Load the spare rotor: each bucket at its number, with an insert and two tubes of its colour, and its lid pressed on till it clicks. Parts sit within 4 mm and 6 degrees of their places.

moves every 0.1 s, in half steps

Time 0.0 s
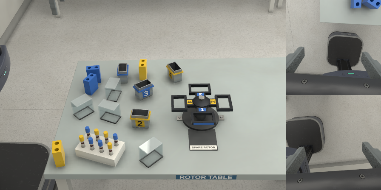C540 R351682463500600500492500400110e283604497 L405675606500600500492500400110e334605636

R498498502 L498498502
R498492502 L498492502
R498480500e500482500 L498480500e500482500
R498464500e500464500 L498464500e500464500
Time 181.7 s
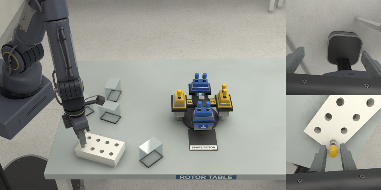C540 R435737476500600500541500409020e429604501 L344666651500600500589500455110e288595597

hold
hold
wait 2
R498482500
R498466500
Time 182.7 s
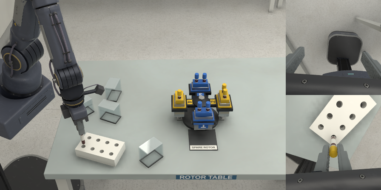C540 R437725477500600500542500409014e419597508 L344666651500600500589500455110e288595597

R557470527500478500500
R573466537500472500500
R584462543500470500500
R588462546500468500500
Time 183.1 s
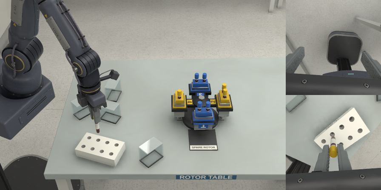C540 R452718484500600499558500419014e415596510 L344666651500600500589500455110e288595597

R590464546500466500500
R588466544500466498500
R588466546502466498500
R588466546502468500500
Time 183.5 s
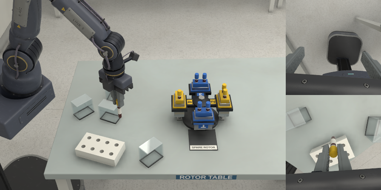C540 R471711494500600500577500436014e418597510 L344666651500600500589500455110e288595597

R588468546500468500500
R590466544500466498500
R586466543500468498500
R588464546500468498500
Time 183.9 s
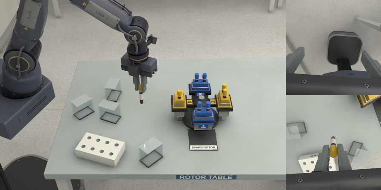C540 R490704504500600500590500456014e426601511 L344666651500600500589500455110e288595597

R588466546500466500500
R586468543500468500500e552532502
R583468541500470498500e552534504
R574472535500472498500
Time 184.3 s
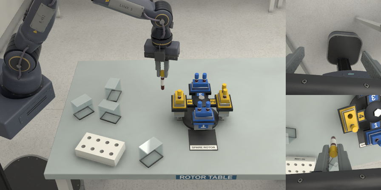C540 R509697513500600499598500478014e437607512 L344666651500600500589500455110e288595597

R560486531502476498500
R549502526500480498500
R534524517500488500500
R519540509500492500500
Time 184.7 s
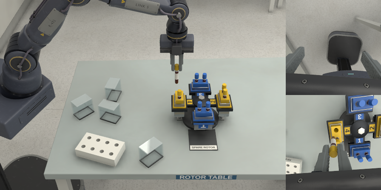C540 R521698519500600500600500493014e446614514 L344666651500600500589500455110e288595597

R510544503
R506536503500498498500
R500520502
R498504500
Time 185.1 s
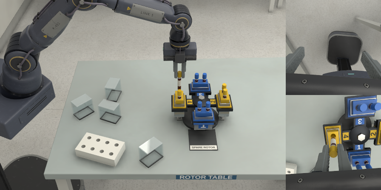C540 R523706520500600500600500495014e449618515 L344666651500600500589500455110e288595597

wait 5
R496496499
hold
hold
hold
R496508497
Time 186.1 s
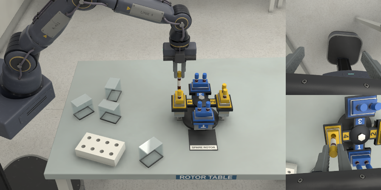C540 R522705520500600500600500495014e449618515 L344666651500600500589500455110e288595597

R496518497500498500500
R498528498
R500534500
R498542500
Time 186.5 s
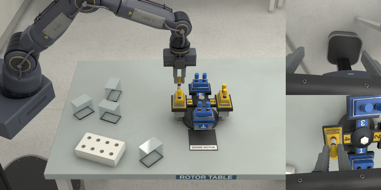C540 R522712520500600500600500496014e451620515 L344666651500600500589500455110e288595597

R496544499
R496538499
R498524500
R498512500
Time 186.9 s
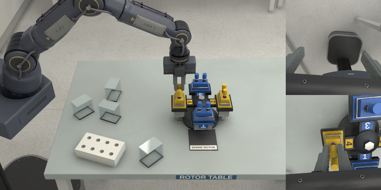C540 R522720520500600500600500496014e454623515 L344666651500600500589500455110e288595597

hold
hold
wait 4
R498498500500500500510
R498498500500500500507
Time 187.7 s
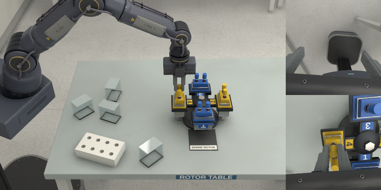C540 R522720520500600500600500496014e454623515 L344666651500600500589500455110e288595597

hold
hold
hold
hold
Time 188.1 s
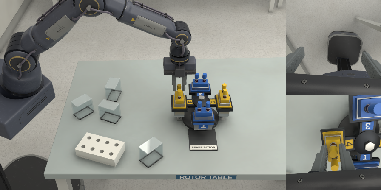C540 R522720520500600500600500496021e454623515 L344666651500600500589500455110e288595597

hold
hold
hold
hold
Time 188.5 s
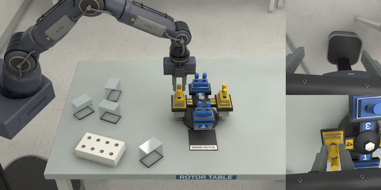C540 R522720520500600500600500496021e454623515 L344666651500600500589500455110e288595597

hold
hold
hold
hold
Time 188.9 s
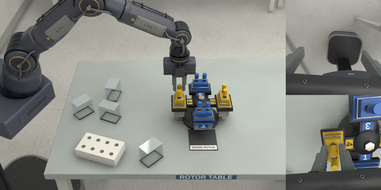C540 R522720520500600500600500496021e454623515 L344666651500600500589500455110e288595597

hold
hold
hold
hold
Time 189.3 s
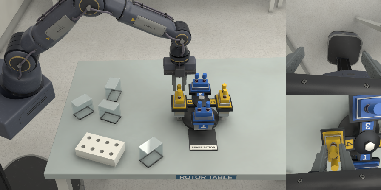C540 R522720520500600500600500496021e454623515 L344666651500600500589500455110e288595597

hold
hold
hold
R496480497
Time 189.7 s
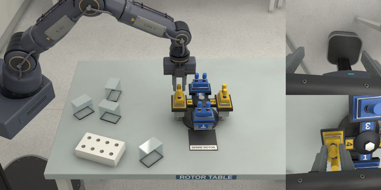C540 R522720520500600500600500496021e454623515 L344666651500600500589500455110e288595597

R496462499500500500540
R492452501500500498540
R484458502502496498540
R459470502504490501540
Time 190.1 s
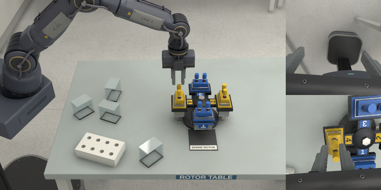C540 R521712520501600500600499497021e450619514 L344666651500600500589500455110e288595597

R433482504504486501540
R408492508506480501540
R393498512508476501540
R389506511508474501527
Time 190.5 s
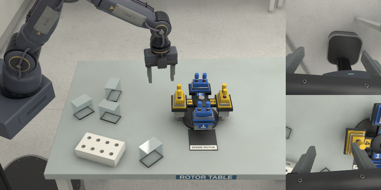C540 R503710522500600505599499511076e438608512 L344666651500600500589500455110e288595597

R387512511508474501500
R385514511508474503500
R387514511508476503500
R389516510508476503500
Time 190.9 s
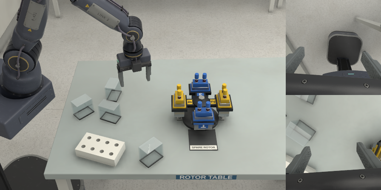C540 R479713525498599510595499530088e425600510 L344666651500600500589500455110e288595597

R387520509508474503500
R389524510506474503500
R391528510505476505500
R389532510507476505500
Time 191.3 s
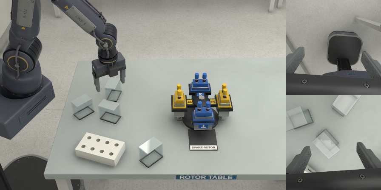C540 R456719527493599514588499547088e416596510 L344666651500600500589500455110e288595597

R391534510507476505500
R396534508505476505500
R406532508505480505500
R424526505506484503500
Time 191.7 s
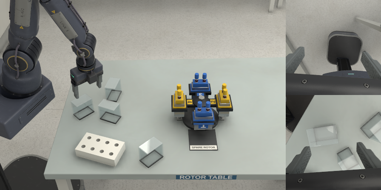C540 R434726529487598517579500561088e415596510 L344666651500600500589500455110e288595597

R449518502504488503500
R474510500
R492502499
hold
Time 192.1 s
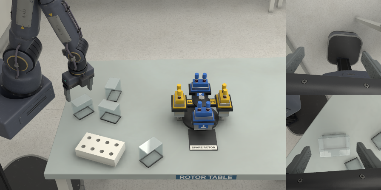C540 R427729530486597517575500566088e417596510 L344666651500600500589500455110e288595597

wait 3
R500500500
hold
R500500498
R500500498
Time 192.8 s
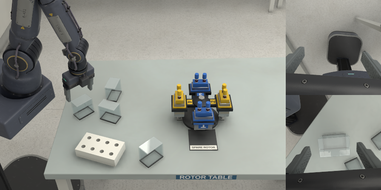C540 R427729530485597517575500566088e417597510 L344666651500600500589500455110e288595597

hold
R500502500
R500512500
R500524500
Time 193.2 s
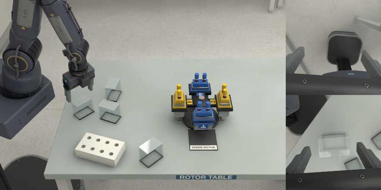C540 R428730530485597517575500566088e419597510 L344666651500600500589500455110e288595597

R498532498
R498534498
R498534500
R500534500
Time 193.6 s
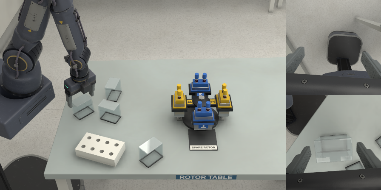C540 R428738530485597517575500566088e430603509 L344666651500600500589500455110e288595597

R500532498
R498526498
R496514499
hold
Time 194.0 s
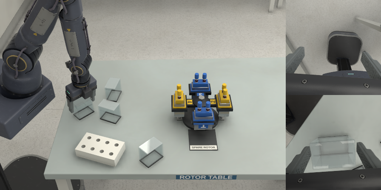C540 R428743530485597517576500566088e438609508 L344666651500600500589500455110e288595597

hold
R498498498498500500472
hold
hold
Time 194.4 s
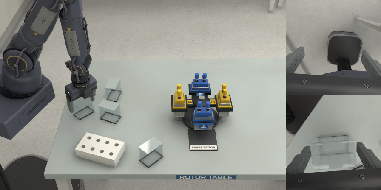C540 R428743530485598516575500566088e438609509 L344666651500600500589500455110e288595597

hold
hold
hold
hold
hold
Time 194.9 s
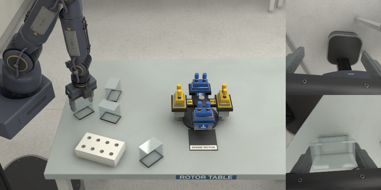C540 R428743530485598516576500566071e438609509 L344666651500600500589500455110e288595597

R502482500
R508460499500502500500
R520434499500504498500
R536418501502508500500
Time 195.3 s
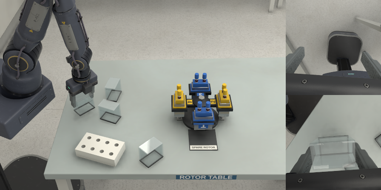C540 R430736530486598517576500564071e428601510 L344666651500600500589500455110e288595597

R554412502502510500500
R568418502500512500500
R584440505500516500500
R602460505500520500500
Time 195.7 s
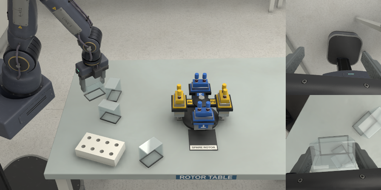C540 R444719531488598518582500557071e412595510 L344666651500600500589500455110e288595597

R608472506500520500500
R608476506500520498500
R610474507500522498500
R611474505500522500500e551524496
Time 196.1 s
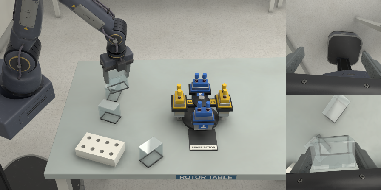C540 R468713532490598520590500544071e421598511 L344666651500600500589500455110e288595597

R611474505500520500500
R607476504500520498500
R610474507500520498500
R608474506500520498500
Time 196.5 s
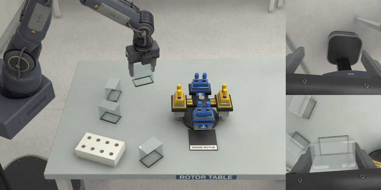C540 R492708534493598521595500530071e433605511 L344666651500600500589500455110e288595597

R607474504500520498500
R607472504500520498500
R608472506500522498500
R609474504500522498500
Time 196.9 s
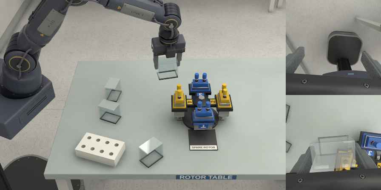C540 R515703535497598522599500515071e446614513 L344666651500600500589500455110e288595597

R611480505500520498500
R609488504500520498500
R594500504500518498500
R576514503500514498500
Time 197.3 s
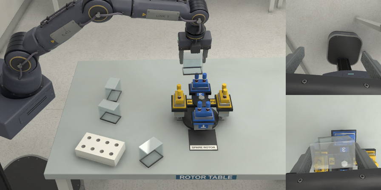C540 R538701536499598522600501500071e461632518 L344666651500600500589500455110e288595597

R544532503500510498500
R518546501
R502546498
R498540498
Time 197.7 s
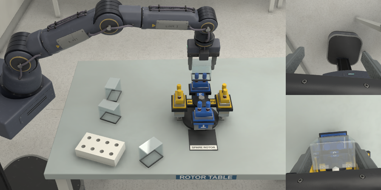C540 R544710537501598522600500496071e466643520 L344666651500600500589500455110e288595597

R498522498
hold
R496496499
hold
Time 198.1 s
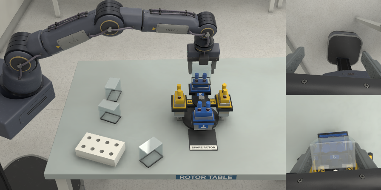C540 R544714537501598522600500496071e466644519 L344666651500600500589500455110e288595597

hold
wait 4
R496496499
hold
hold
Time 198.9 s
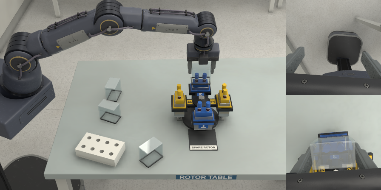C540 R544713537501598522600500496071e466643519 L344666651500600500589500455110e288595597

hold
R496502499
R496510499502500500500
R498516500
R498516500
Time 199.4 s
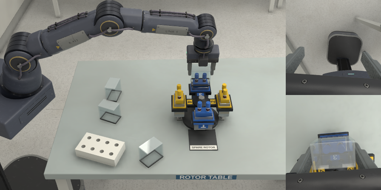C540 R544716537501597523600500496071e466644519 L344666651500600500589500455110e288595597

R496514499
R496512499
hold
hold
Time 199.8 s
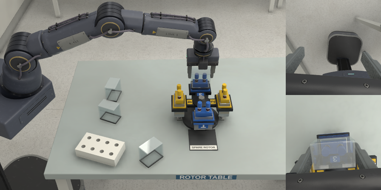C540 R544719537501597523600500496071e467645519 L344666651500600500589500455110e288595597

hold
R496504499
R496512499
R498518498
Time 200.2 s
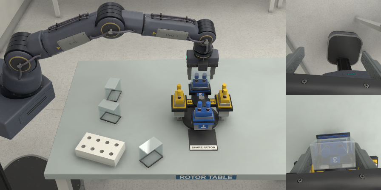C540 R544720537501597523600500496071e467646519 L344666651500600500589500455110e288595597

R498520500
R498528500
R498536500
R498536500
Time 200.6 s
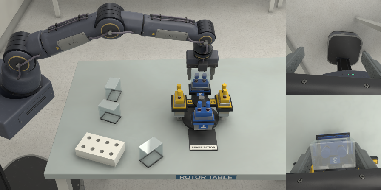C540 R544721537501597523600500496071e467647519 L343666651500600500589500455110e288595597

R498534498
R498524498
R498514498
R498506498
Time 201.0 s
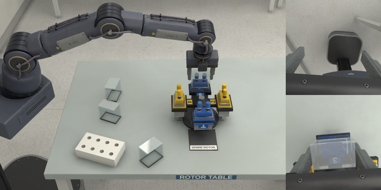C540 R544721537501597523600500496071e467646519 L344666651500600500589500455110e288595597

R498500498
hold
hold
hold
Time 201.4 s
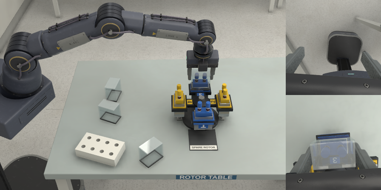C540 R544721537501597523600500496071e467646519 L344666651500600500589500455110e288595597

hold
R498500500500500500510
R498500500500500500509
hold
hold
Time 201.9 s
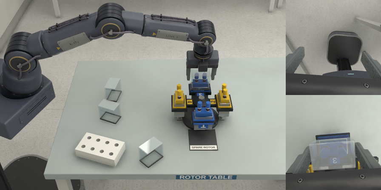C540 R544721537501597523600500496080e467646519 L344666651500600500589500455110e288595597

hold
hold
hold
hold
R496480497
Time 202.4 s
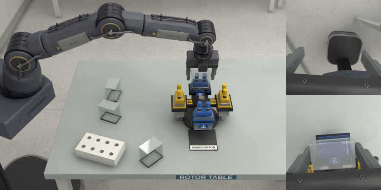C540 R544721537501597523600500496080e467646519 L344666651500600500589500455110e288595597

R496460497
R494444501
R485442504500500500482
R463454506498502500500
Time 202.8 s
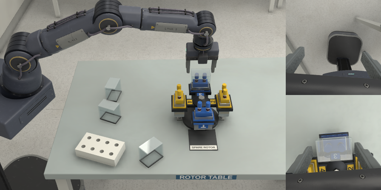C540 R543711537501597523600500496080e465641519 L344666651500600500589500455110e288595597

R436470510498506500500
R412484517498506500500
R400494519496506499500
R398504521496506501500
